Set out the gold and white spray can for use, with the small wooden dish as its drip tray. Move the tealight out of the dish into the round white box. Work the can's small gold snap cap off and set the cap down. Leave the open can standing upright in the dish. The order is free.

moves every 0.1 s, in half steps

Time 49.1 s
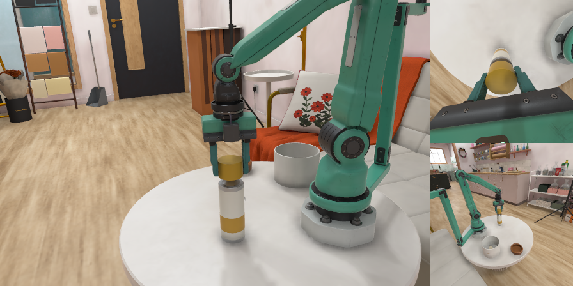C519 R504580425500600500599500511055

R472460489500478500500
R456474484500466500500
R445490480500458500500
R439506477500454500500
R438512476500454500500
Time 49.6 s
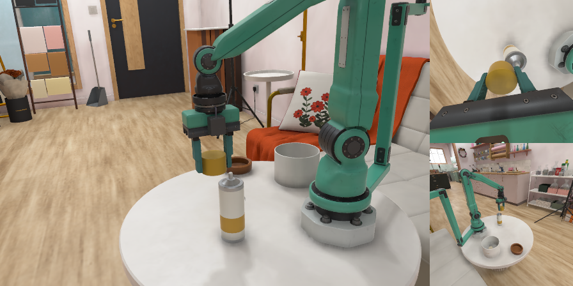C519 R494577421501600500593499537055

R438516476499454502500
R441522478499454502500
R447532480499452502500
R455542482500452500500
R464554487500452500500
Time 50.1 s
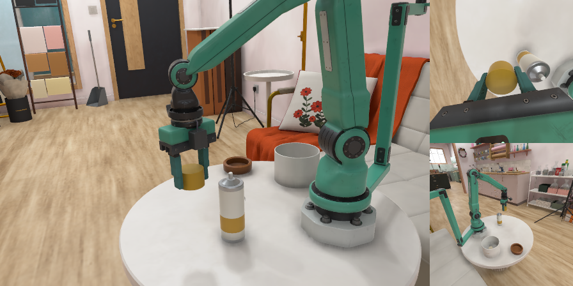C519 R482583417500600500574500567055

R470566488500454500500
R479580493499454502500
R487590495500454500500
R494598499500454500500
R497602498500454500500
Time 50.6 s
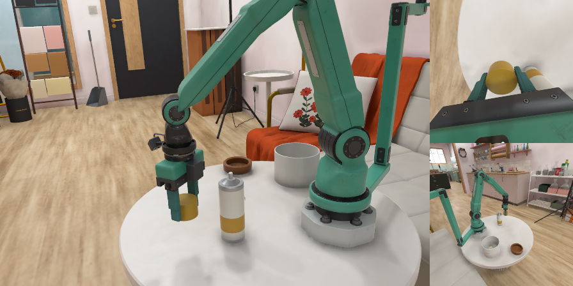C519 R478601415501600500547500588055

R500602500499454502500
R500596500499458502500
R500578500500466500500
R500558500500476500500
R500538500
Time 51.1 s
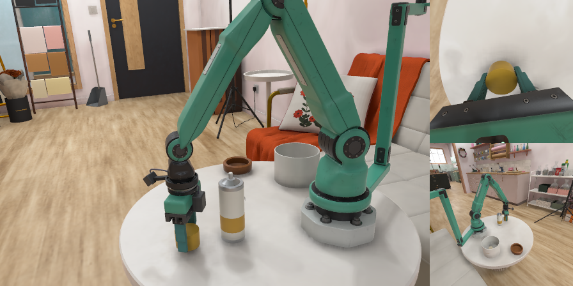C519 R478619415500600500522500598055

R500524500500494500519
R500512500
R500506500500500500500
hold
R500500500
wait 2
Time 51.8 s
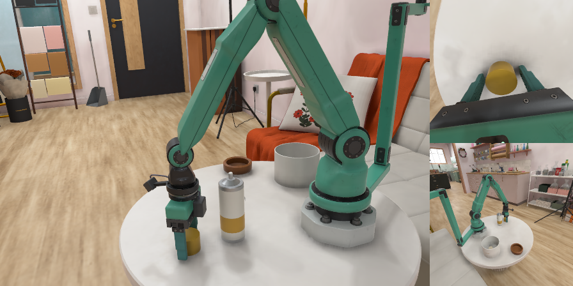C519 R478621415500600500521500598074

R500488500
R500474500
R502450501
R503428504
R506406510
